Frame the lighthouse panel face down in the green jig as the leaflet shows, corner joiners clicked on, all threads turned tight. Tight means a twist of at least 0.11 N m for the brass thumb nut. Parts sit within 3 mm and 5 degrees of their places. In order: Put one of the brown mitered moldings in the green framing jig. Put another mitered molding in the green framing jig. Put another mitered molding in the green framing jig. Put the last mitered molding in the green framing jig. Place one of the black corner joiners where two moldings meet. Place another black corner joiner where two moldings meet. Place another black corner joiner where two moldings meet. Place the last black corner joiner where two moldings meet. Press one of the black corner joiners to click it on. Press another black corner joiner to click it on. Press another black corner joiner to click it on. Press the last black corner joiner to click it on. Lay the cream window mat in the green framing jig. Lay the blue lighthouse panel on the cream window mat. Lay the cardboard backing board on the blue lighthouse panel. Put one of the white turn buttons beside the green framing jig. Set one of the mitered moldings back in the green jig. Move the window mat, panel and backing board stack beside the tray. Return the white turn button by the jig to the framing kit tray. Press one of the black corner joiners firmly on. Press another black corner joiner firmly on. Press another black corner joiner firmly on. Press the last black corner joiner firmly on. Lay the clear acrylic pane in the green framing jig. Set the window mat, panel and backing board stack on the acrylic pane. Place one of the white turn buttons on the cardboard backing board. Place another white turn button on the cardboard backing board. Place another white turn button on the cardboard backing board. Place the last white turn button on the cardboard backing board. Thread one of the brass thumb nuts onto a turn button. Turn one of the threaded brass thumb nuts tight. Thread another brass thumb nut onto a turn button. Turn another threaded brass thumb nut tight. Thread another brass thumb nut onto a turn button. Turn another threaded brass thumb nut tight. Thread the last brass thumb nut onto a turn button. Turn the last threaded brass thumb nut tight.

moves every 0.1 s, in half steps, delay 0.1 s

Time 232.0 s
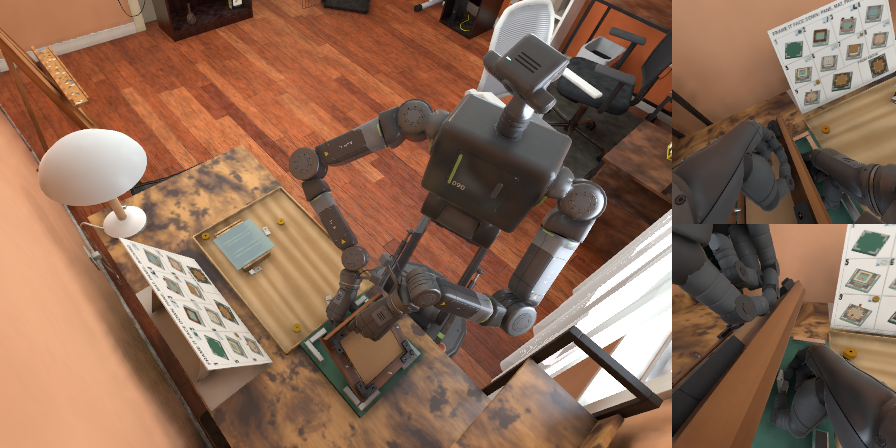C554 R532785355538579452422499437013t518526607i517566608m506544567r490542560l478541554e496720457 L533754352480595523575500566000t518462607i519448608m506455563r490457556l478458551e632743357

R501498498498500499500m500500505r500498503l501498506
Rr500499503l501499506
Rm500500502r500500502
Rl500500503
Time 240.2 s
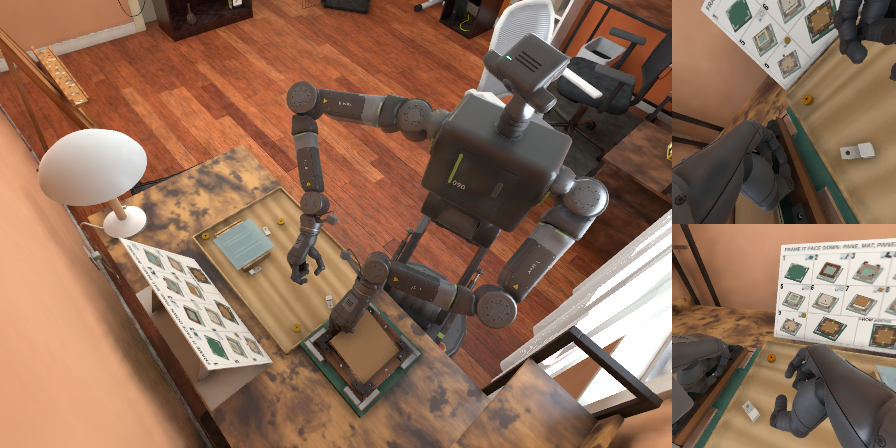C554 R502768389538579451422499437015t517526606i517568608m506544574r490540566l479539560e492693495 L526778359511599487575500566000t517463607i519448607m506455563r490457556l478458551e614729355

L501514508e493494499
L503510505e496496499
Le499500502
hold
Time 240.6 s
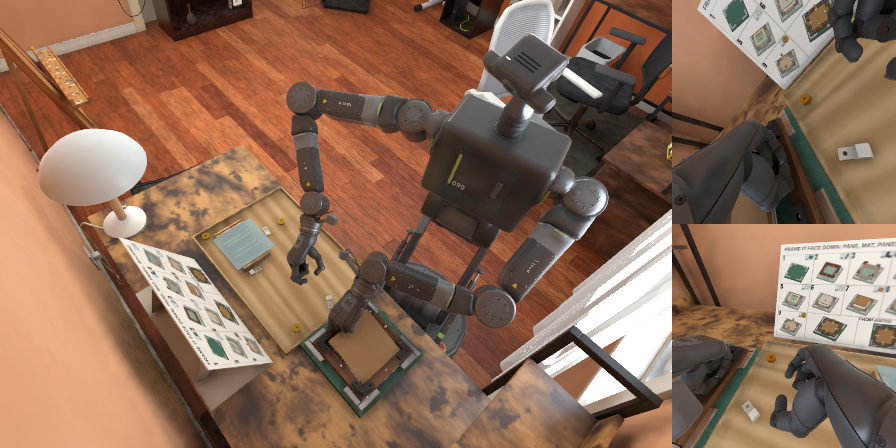C554 R502768389538579451422499437015t517526606i517568608m506544574r490540566l479539560e492693496 L525779359511598486575501566000t517463607i519448607m506455563r490457556l478458551e613728354

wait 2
Lt501493497i502508495
Lt500501500i500501500
Li500499500
Lt500502500i500498500
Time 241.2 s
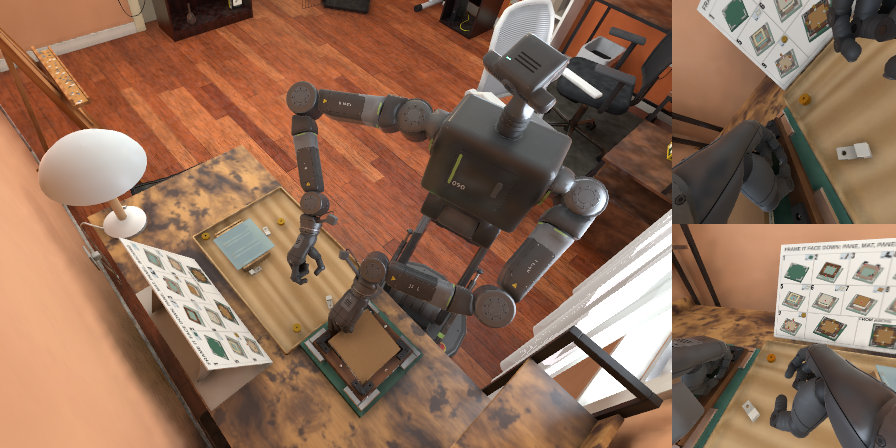C554 R502768389538579451422499437015t517526606i517568608m506544574r490540566l479539560e492693496 L525780360511598487575500566000t517464607i519448608m506455563r490457556l478458551e613728354

Lt500502500i500498500
Lt500504501i499497500
L504506501t500507501i498491500m500501504r500500503l500501503
Lt500508502i498490501m500502505r500501504
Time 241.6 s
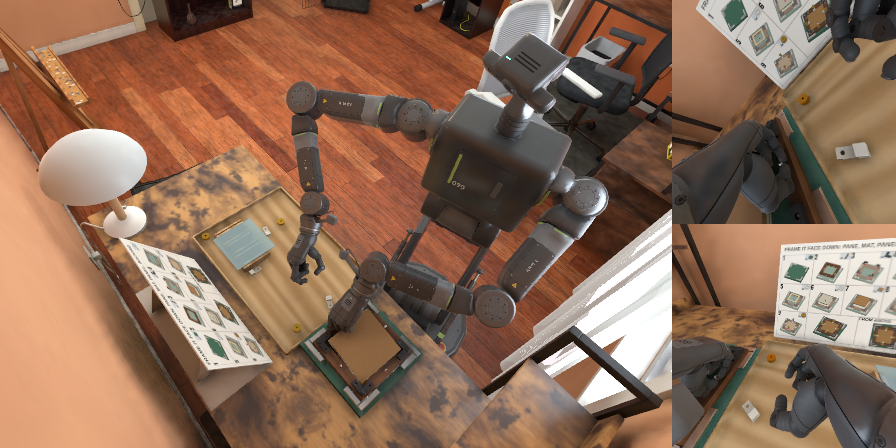C554 R502768389538579451422499437015t517526606i517568608m506544574r490540566l479539560e492693496 L525780360511599487576500566002t517467606i519443607m506456564r490457556l478459552e613728354

Lt501507501i499491501m500501508r500502509l501502506
Li499494501m500500506r499501507
Lt501500499i500499500m500499506r500501506l501501505
Lt500494498i501506499m500499502r500500502l500500501
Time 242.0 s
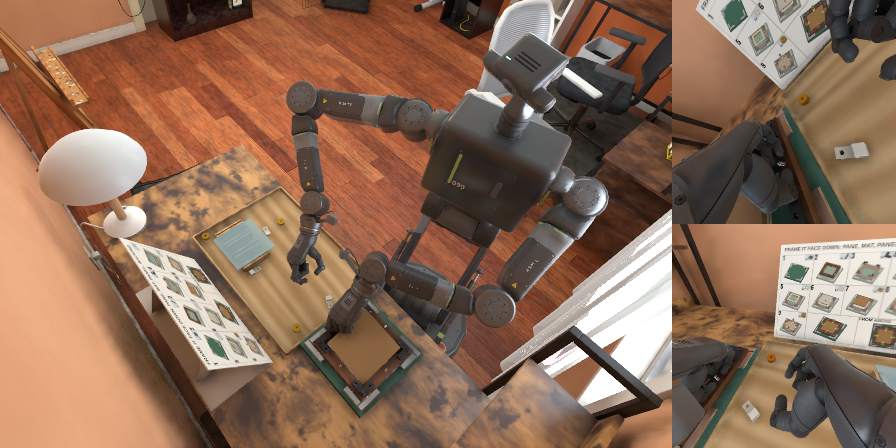C554 R502768389538579451422499437015t517526606i517568608m506544574r490540566l479539560e492693496 L525780360511599487576500566011t518472607i518435607m506457572r490459564l479461558e613728354

Lt501488496i502511496m500500498r500500499l500499498
Lt501486494i502513494r500500497l501500497
Lt501491496i502508496m500500497r500500497l501499498
Lt499506503i499493504m500500502r500500502l500500502
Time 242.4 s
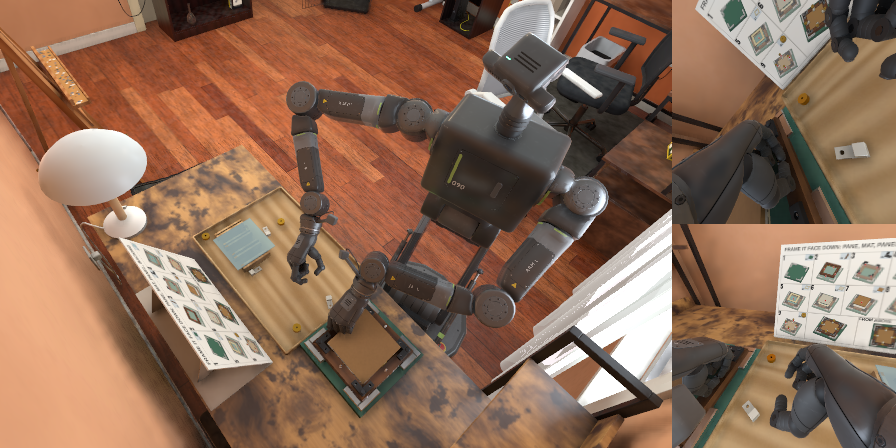C554 R502768389538579451422499437015t517526606i517568608m506544574r490540566l479539560e492693495 L525780360511598487576500566000t518462603i519445604m506457571r490459562l479460556e613728354

Lt499507504i498492505m500500502r500499505l500500502
L503498500t499508504i498492504m500500504
L502488501t499502501i498495503r500500504l500500502e492488493
L502476501r500501504e489474485
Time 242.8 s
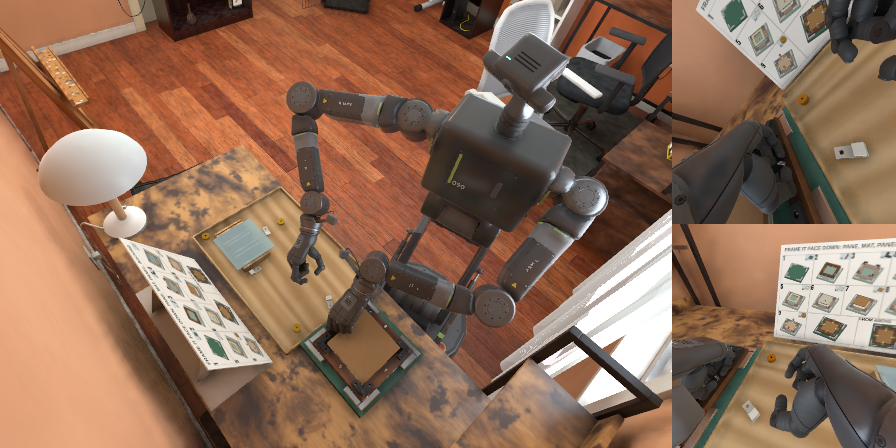C554 R502768389538579451422499437015t517526606i517568608m506544574r490540566l479539560e492693496 L525779361512598487575500566007t517469607i518437609m506457574r490459566l479460558e613727354

L499464502t500499499i500500499r500501502e488470484
L497454503i500502499r500500499l500501500e486466485
L499448504e483460483
L500454503e485462484
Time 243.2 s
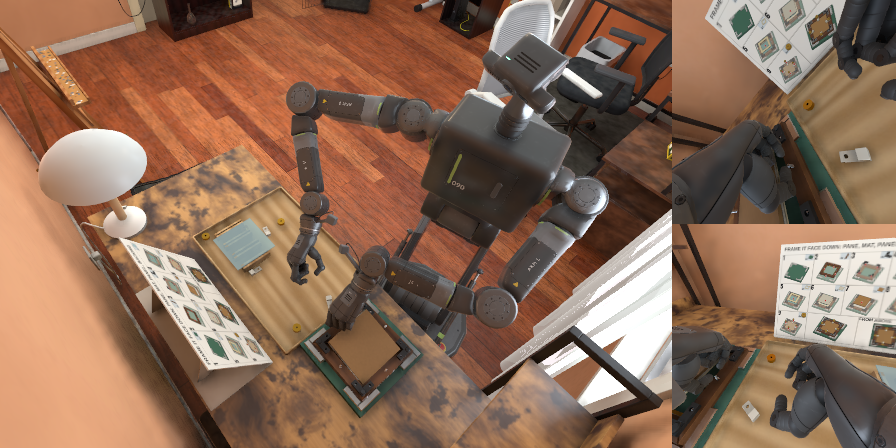C554 R502768389538579451422499437015t517526606i517568608m506544574r490540566l479539560e492693495 L525771361511599487575500566006t517468606i518438608m506457574r490459567l478461559e611720350

L502476501
hold
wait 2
L501492493
L497480473497498497500
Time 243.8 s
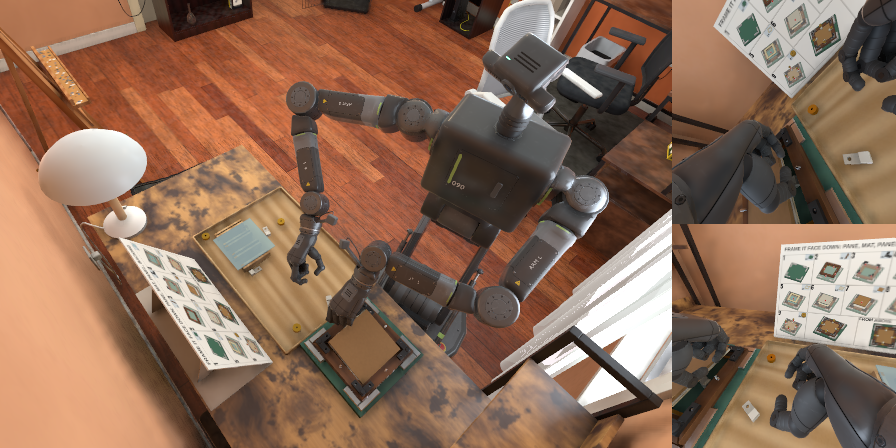C554 R502768389538579451422499437015t517526606i517568608m506544574r490540566l479539560e492693495 L524768361512598487575499566006t517468606i518438608m506457574r490459566l478461559e610718349

L494462447495494496500
L489438421492492493500
L487414399491490495500e484434476
L488388383492488493500e485416471
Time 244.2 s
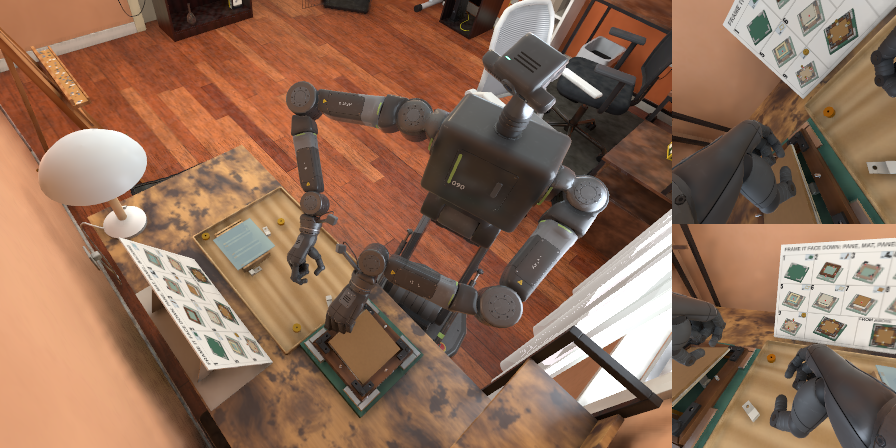C554 R502768389538579451422499437015t517526606i517568608m506544574r490540566l479539560e492693495 L523761352515598485573499568006t517468606i518438608m506457574r490459566l478461559e609713347

L492362376494486495500e484406473
L497336375497486495500e487396478
L508314382500486497500e489384482
L517298398503490500500e494380489
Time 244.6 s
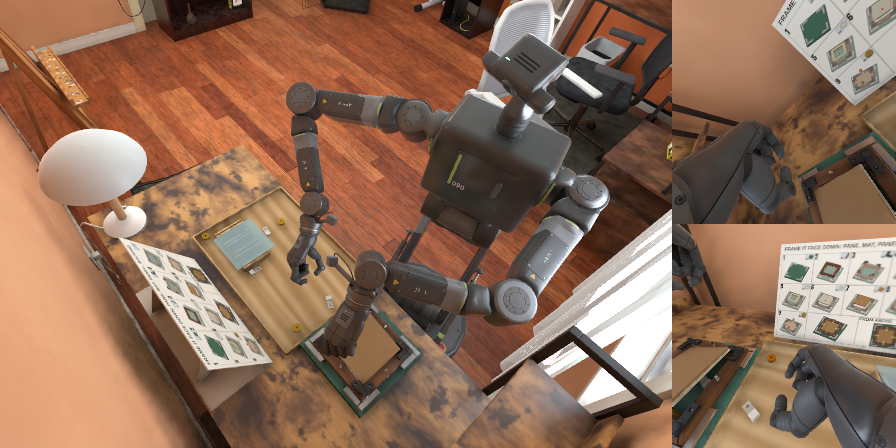C554 R502768389538579451422499437015t517526606i517568608m506544574r490540566l479539560e492693496 L521731324521596483566499575006t517468606i518438608m506457574r490459566l478461559e606689340

L527286415507494504500e502374494
Re500500500 L535284435509498508500e509372502
L542284455511502512500e513374509
L547296477512506513500e515382519
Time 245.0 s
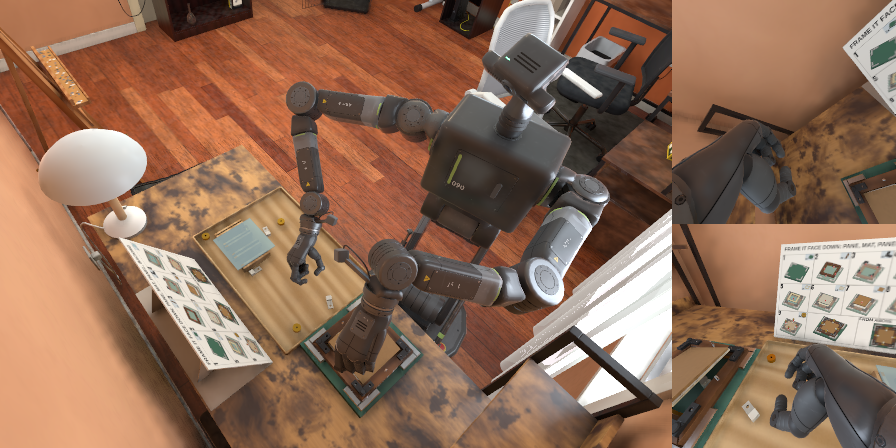C554 R502769389538579451422499437015t517526606i517568608m506544574r490540566l479539560e492693496 L525694310520597488563497578006t517468606i518438608m506457574r490459566l478461559e607670339

L549308495512510516500e520390523
L550326509512514516500e522402527
L546350517510516516500e522416527
L541378520507514514500e520432526
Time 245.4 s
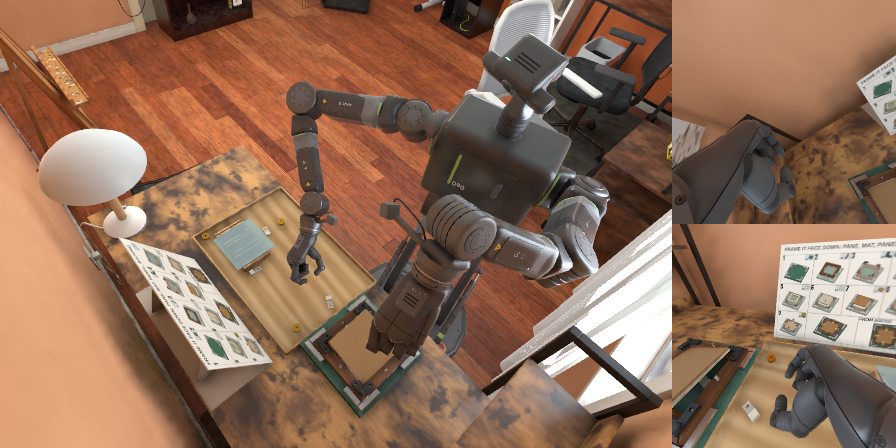C554 R502768389538579451422499437015t517526606i517568608m506544574r490540566l479539560e492693496 L535652308507600497570497572006t517468606i518438608m506457574r490459566l478461559e612644344

L534408519504512511500
L527436515503510508500
L516466509
L509484502
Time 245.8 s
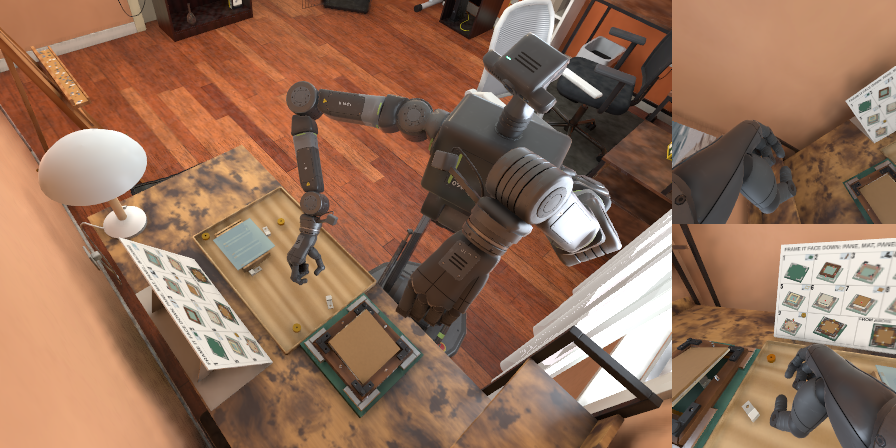C554 R502768389538579451422499437015t517526606i517568608m506544574r490540566l479539560e492693495 L540635312500600500575500566006t517468606i518438608m506457574r490459566l478461559e615636347

hold
hold
hold
hold
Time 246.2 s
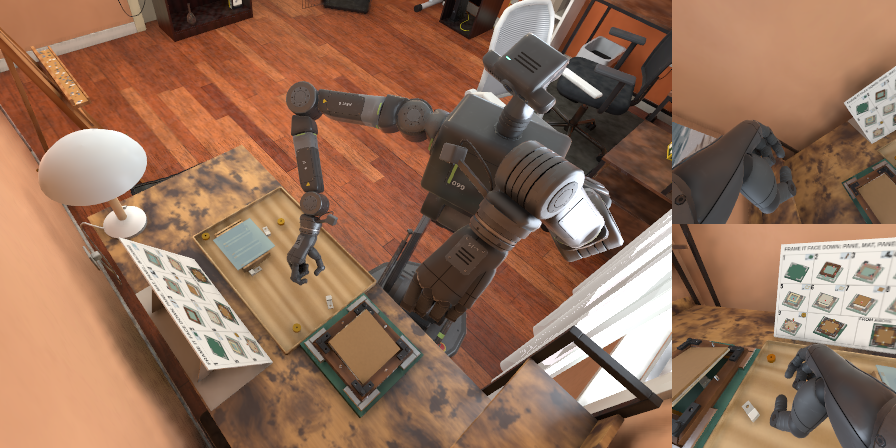C554 R502769389538579451422499437015t517526606i517568608m506544574r490540566l479539560e492693495 L540634312500600500575500566006t517468606i518438608m506457574r490459566l478461559e615636348

hold
L504500501
L506500502
hold
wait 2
